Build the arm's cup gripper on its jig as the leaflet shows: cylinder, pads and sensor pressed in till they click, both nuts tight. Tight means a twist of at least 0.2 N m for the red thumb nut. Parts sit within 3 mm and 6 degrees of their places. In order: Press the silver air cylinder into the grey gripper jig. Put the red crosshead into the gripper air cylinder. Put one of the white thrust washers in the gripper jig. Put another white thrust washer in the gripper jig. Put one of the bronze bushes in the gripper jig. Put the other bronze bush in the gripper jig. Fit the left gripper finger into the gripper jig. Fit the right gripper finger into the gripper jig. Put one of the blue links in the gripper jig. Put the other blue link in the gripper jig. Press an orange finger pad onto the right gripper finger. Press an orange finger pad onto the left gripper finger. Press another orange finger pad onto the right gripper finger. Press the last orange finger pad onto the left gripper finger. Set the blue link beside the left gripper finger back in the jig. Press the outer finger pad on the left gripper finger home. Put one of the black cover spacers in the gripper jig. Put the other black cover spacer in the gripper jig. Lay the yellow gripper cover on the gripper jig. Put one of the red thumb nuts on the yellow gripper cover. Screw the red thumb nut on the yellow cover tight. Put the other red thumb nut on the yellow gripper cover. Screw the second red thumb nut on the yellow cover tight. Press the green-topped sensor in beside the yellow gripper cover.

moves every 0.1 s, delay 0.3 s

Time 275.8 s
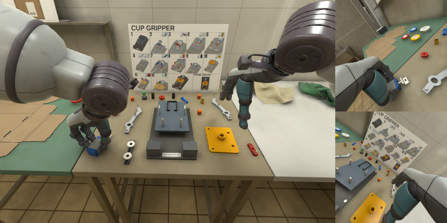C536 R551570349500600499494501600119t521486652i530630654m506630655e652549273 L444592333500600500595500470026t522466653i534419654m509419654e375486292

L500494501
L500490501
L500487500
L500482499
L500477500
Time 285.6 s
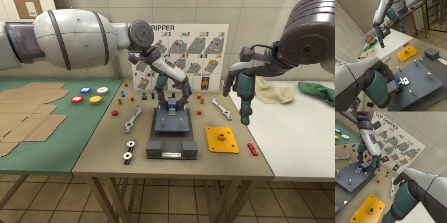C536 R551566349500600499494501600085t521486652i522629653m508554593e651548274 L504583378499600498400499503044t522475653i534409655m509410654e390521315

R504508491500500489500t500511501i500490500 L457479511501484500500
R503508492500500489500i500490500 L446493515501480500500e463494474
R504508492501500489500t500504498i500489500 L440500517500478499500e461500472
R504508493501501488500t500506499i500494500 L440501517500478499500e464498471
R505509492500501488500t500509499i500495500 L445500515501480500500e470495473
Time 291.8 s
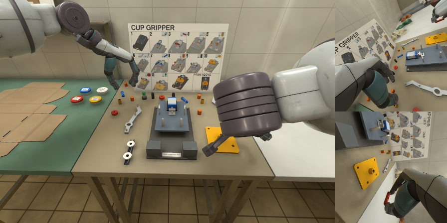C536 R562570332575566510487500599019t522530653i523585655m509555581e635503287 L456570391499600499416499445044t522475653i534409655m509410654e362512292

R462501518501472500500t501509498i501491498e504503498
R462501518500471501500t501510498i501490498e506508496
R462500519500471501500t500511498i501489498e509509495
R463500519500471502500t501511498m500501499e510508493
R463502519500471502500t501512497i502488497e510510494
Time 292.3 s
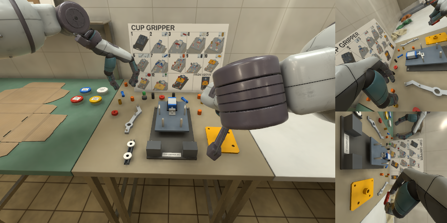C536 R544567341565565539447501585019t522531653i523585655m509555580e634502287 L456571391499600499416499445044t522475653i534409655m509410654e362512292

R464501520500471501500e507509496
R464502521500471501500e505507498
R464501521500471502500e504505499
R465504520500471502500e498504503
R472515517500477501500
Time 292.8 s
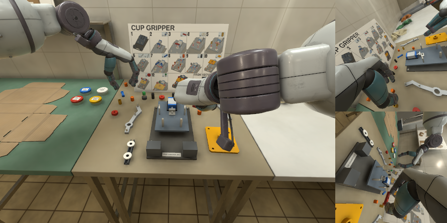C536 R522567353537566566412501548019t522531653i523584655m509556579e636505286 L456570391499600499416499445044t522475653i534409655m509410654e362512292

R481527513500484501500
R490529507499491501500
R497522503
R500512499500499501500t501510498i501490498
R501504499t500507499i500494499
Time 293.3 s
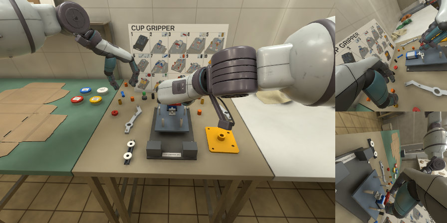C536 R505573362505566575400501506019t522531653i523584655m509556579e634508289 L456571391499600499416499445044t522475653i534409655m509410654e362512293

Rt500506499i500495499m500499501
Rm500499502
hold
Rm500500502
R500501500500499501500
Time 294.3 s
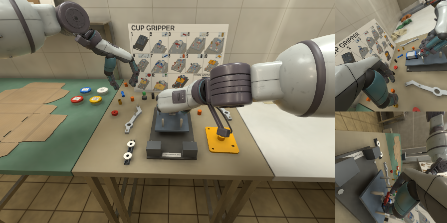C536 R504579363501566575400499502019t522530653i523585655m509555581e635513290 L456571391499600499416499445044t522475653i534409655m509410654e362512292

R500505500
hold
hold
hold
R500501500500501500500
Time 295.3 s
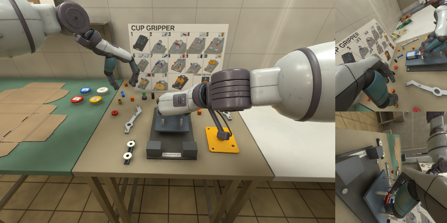C536 R504582363499566575400498501019t521530653i523585655m509555581e636516291 L456571391499600499416499445044t522475653i534409655m509410654e362512292

Rt500503500i500497500
Rt501500500i500499500
Rt500499500i500501500
hold
Rt500499500i500501500
Ri500501500
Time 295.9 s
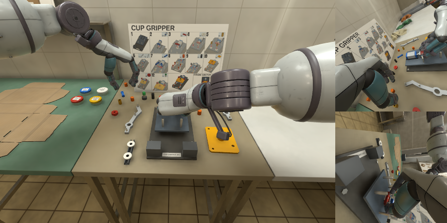C536 R504582363499566575400498501020t522530653i522585655m509555581e636516291 L456571391499600499416499445044t522475653i534409655m509410654e362512292

Rt500495500i500504500
hold
Rt499494500
hold
Rt499494500i499501500
hold
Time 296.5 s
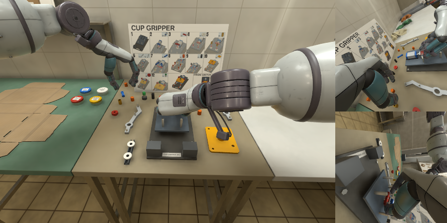C536 R504582363499566575400498501024t522528653i522590655m509555581e635516291 L456571391499600499416499445044t522475653i534409655m509410654e362512292

Rt499494500
Rt499493500
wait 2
R501493501t498492501
R501484501i499502499e499483496
R501474501
R501468501
R501472500
R501481500t500502500i500500501m500499504
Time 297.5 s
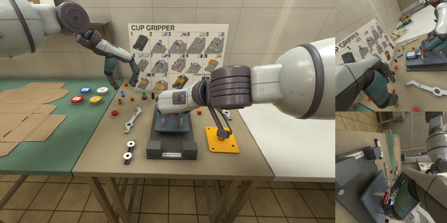C536 R503579363499566575400497501026t523526653i522589655m509555581e635513290 L456570391499600499416499445044t522475653i534409655m509410654e362512292

R500491500t501505500m500500507
Rt501505500m500500507
R500500500i500499500m500500506
Rm500499504
Rt500501500m500500502
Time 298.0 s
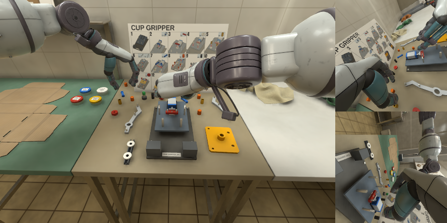C536 R504567363499566575400498501030t521523653i522591655m509555587e635504287 L456570391499600499416499445044t522475653i534409655m509410654e362512292

Rt500497501i501506501m500501505
Rt500485502i501517502m499505525
Rt501476501i508530500m497530551
Rt500468498i508526499m499557553
Rt500476497i507516498m500567533
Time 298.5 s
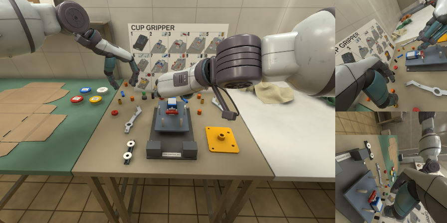C536 R504567363499566575400498501032t521522654i522595656m509554595e635504287 L456570391499600499416499445044t522475653i534409655m509410654e362512292

Ri505510498m503539510
Rm502522501
hold
R499500500t500501500i501498500m501497499
R495500497497500500500t500504501i501495500m500489499
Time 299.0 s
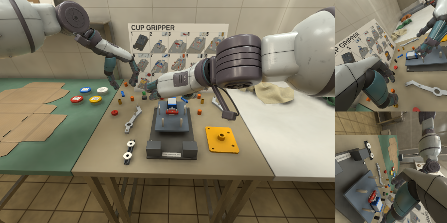C536 R504567363499566575400498501118t521487652i532628654m508623655e635504287 L456570391499600499416499445044t522475653i534409655m509410654e362512292

R491499494493500500500t500507501i500493500m500489500e492493505
R488498492491500500500t500509501i500494499m500491501e489496508
R486498491490500500500t500511500m500491500e489493508
R486498490489500500500t500511500i500495499m500490500e488495509
R486499491489500500500t500510500i500493500m500489500e490504511
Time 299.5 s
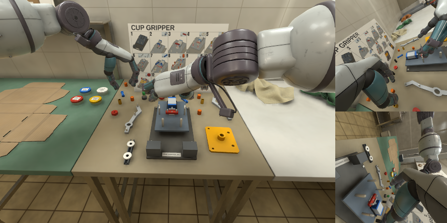C536 R501567361499571570400498501105t521493653i533619656m509618654e633502288 L456570391499600499416499445044t522475653i534409655m509410654e362512292

R486499491490500500500t500510500i500491500m500489500
R486500491490500500500t500511500i500490500m500489500
R486498491490500500500t500511500i500490500m500490500
R486499490489500500500t500510500i500490500m500490500
R486499491489500500500t500509500i500490500m500495500
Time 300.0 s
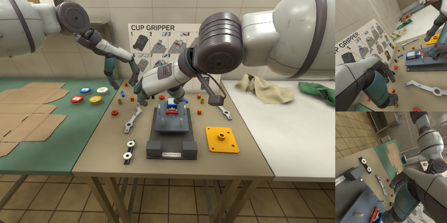C536 R494566355499583556400498502074t521509653i533608655m509601655e627502293 L456570391499600499416499445044t522475653i534409655m509410654e362512292

R486499491490500500500t500509500i500490500m500495500
R486499492490500500500t500509500i500494500m500496500
R486500492490501500500t500503500i500494500
R486500491490500500500t500503500i500496500e486498509
R486499491489500500500t500505499i500495499m500497499
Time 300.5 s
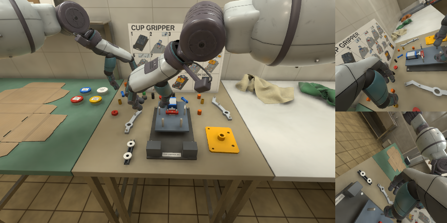C536 R486566350500592539400499502045t521525653i533591655m509589655e620499298 L456570391499600499416499445044t522475653i534409655m509410654e362512292

R486499491489500500500t500501500i500499500m500499500
R487501491490500500500t500501500
R486502491490500500500t500499500m500501500
R486503492490500500500
R487509492490500500500
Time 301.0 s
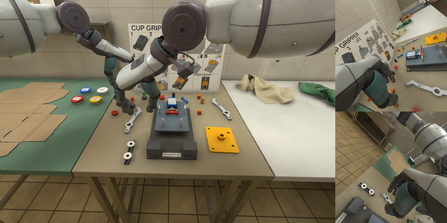C536 R478566344500598520400499503035t521530653i533586655m509585654e613500303 L456571391499600499416499445044t522475653i534409655m509410654e362512292

R489514493492501500500e489508509
R492517495494500500500e492508507
R494519496496500500500e495510506
R497521498497500500500e497510505
R499520500
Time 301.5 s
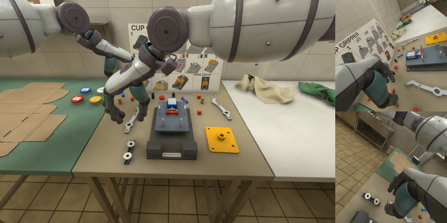C536 R472571339500600503400500503036t521529653i533587655m509586654e607504309 L456571391499600499416499445044t522475653i534409655m509410654e362512292

R500519500
R500516499
R500509500
L500500500
hold
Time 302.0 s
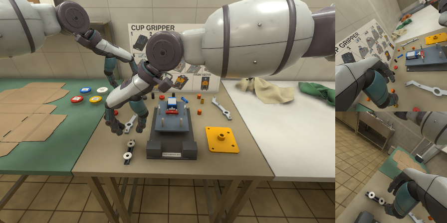C536 R471581338500600499400500503036t521529653i533587655m509586654e604509311 L456570391499600499416499445044t522475653i534409655m509410654e362512292

hold
R499507496
R499514493
R499519492e501504501
R500518494e500503501
R500516496e501504501
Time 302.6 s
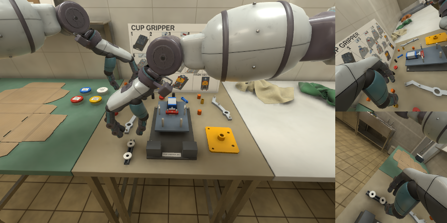C536 R470584337500600500400500503036t521529653i533587655m509586654e604511312 L456570391499600499416499445044t522475653i534409655m509410654e362512292

R500513498e499506502
R500508499e501505501
hold
hold
Rt500501500i501497499m500499500
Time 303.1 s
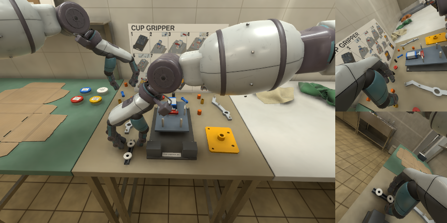C536 R470593335500600499400500503036t521529653i533587655m509586654e604514313 L456571391499600499416499445044t522475653i534409655m509410654e362512293

Rt500504500i501494499m500496500
hold
Rt500504500i500496500m500496500
Rt500504500i500497500m500496500
Rt500504500i500497500m500496500
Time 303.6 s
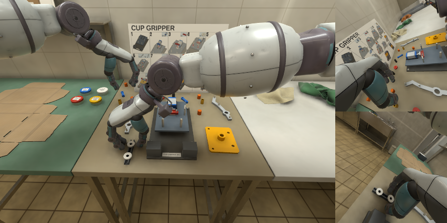C536 R470593335500600500400500503033t521530653i534584654m509585654e604514313 L456571391499600499416499445044t522475653i534409655m509410654e362512292

Rt500504500i500496500m500496500
Rt500505500m500496500
Rt500505500i500496500m500496500
Rt500505500i500496500m500496500
Rt500501500i500496500m500496500
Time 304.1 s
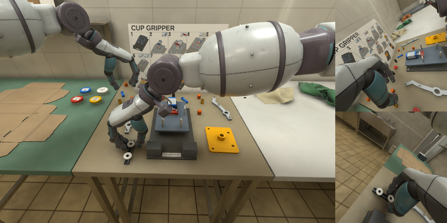C536 R470593335500600500400501503022t521535653i534578654m509578654e604514313 L456571391499600499416499445044t522475653i534409655m509410654e362512293

Rt500504499i499500500m500499500
Rt500508498i499499499m500498499
Rt501513497i499497499m500497498
Rt501513496i499495498m500496497
Ri499494499m500494498
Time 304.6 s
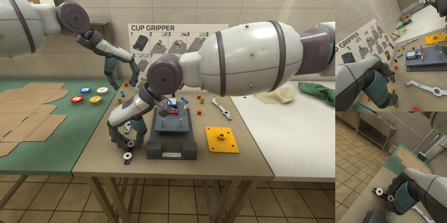C536 R470593335500600500400501503017t521537654i534574655m509574655e604514313 L456571391499600499416499445044t522475653i534409655m509410654e362512293

Ri499494498
hold
Ri499494498
R500500500
R500497500
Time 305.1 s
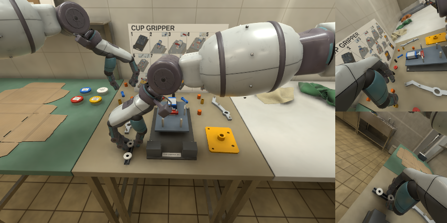C536 R470593335500600500400500503014t522540653i534575655m509575654e604514313 L456571391499600499416499445044t522475653i534409655m509410654e362512292

R500494500
R500490500
R500487500e500493498
R500484500e501490497
R500480500e500490497
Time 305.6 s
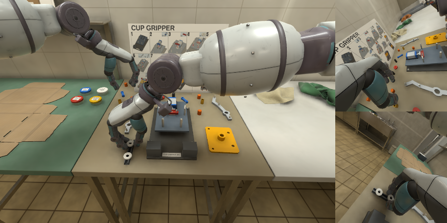C536 R470592335500600500400500503014t522540653i534574654m509574655e604513313 L456571391499600499416499445044t522475653i534409655m509410654e362512292

R500470500500501500500e502486495
R503462500500503500500e504481492
R510462503500510500500e511473485
R519472506499519500500e517469479
R526484508500524500500e520474477
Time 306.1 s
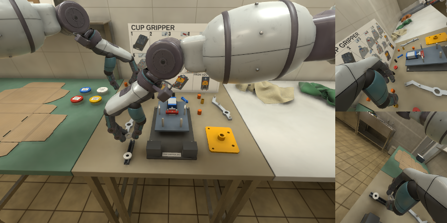C536 R470582334500600500400500503014t522540653i534574654m509574655e605508311 L456570391499600499416499445044t522475653i534409655m509410654e362512292

R528494509500527500500e524488480
R528501509500528500500e524505486
R528501510500528500500e521507488
R528501510500528500500e519510490
R527500509501528499500e516508492
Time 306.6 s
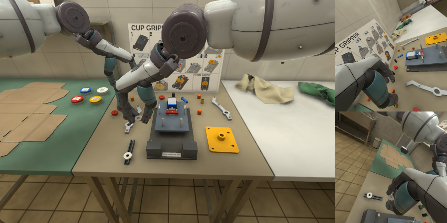C536 R481569338500600499407501538014t522540653i534574654m509574655e614496301 L456570391499600499416499445044t522475653i534409655m509410654e362512293

R528501509501528499500e512500491
R528500510501527499500e508495491
R527500509500527499500e508505496
R527502510500528499500t500510498m499494497e506510500
R525509509500525499500e502506501
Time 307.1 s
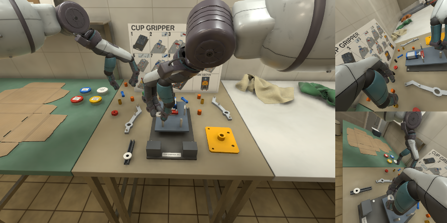C536 R496569343500600499439500579013t522541652i534574654m509574654e624500295 L456570391499600499416499445044t522475653i534409655m509410654e362512292

R521515507500521498500
R512518504500513498500
R504517502
R500512500
hold
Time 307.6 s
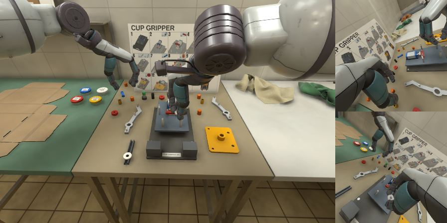C536 R509572347499600499481501598012t522540653i534574654m508573654e627502294 L456571391499600499416499445044t522475653i534409655m509410654e362512292

hold
hold
R501500499500500501500
R502501499501500503500
R502503499501500503500
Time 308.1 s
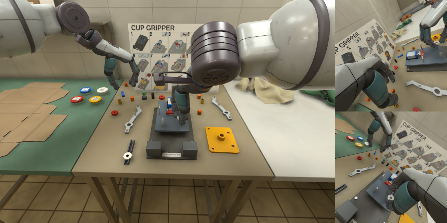C536 R510577348501600499485501599012t522540653i534574654m508573654e626505295 L456571391499600499416499445044t522475653i534409655m509410654e362512292

R502504499
R500505499500500501500
R499505500
hold
R500501500t499510497m500496498
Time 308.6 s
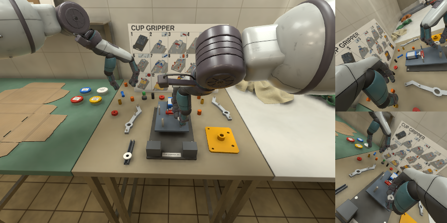C536 R511578347497600500485499599012t522540653i534574654m508573654e628507294 L456571391499600499416499445044t522475653i534409655m509410654e362512292

hold
hold
R500505500e500499500
R500510500
R500511500
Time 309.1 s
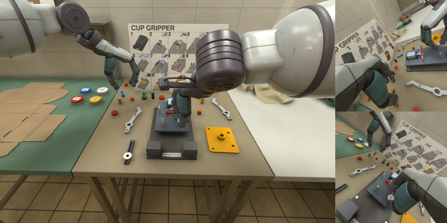C536 R511579347497600500485499599012t521541653i534574654m508573654e629508294 L456571391499600499416499445044t522475653i534409655m509410654e362512292

R500509500
R500505500
hold
hold
Rt500507498i499496498
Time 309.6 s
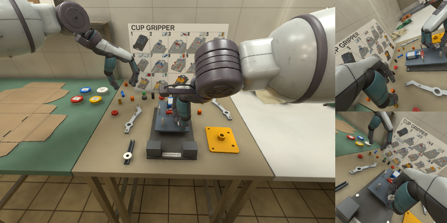C536 R511583347497600500485499599012t521541653i534574654m508574654e628509295 L456570391499600499416499445044t522475653i534409655m509410654e362512292

Rt500502500i500498500m500499500
Rt500499500i500501500m500501500
hold
Ri500501500m500501500
Rt500499500i500501500m500501500
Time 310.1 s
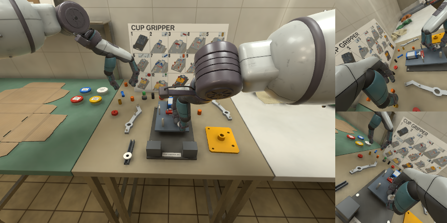C536 R511584347497600500485499599014t521540653i534574654m508574654e628509295 L456570391499600499416499445044t522475653i534409655m509410654e362512292

Rt500497500i500503500m500503500
Rt500493500i500508500m500508500
Rm500508500
Rm501505500
hold
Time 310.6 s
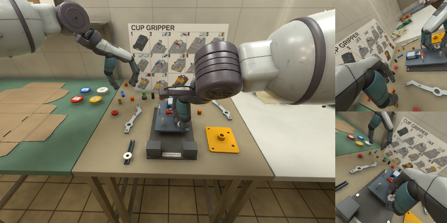C536 R511584347497600500485499599020t521537653i534577654m508577654e628509295 L456570391499600499416499445044t522475653i534409655m509410654e362512292

hold
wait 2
R500491500
R499481499500499500500t501498500i499502500m500502500
R492472495500493500500e499486495
R483471491500486500500i500502500m500502500e497484496
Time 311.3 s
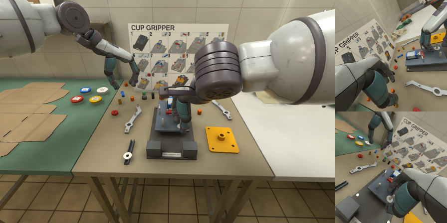C536 R511583347497600500485500599031t521532653i534584655m509584654e629509295 L456570391499600499416499445044t522475653i534409655m509410654e362512292

R473480486500479499500t500499500e494491502
R466493483500473499500e492498507
R464501481500471499500e489501510
R464501481500471500500e488502511
R464500481500470500500
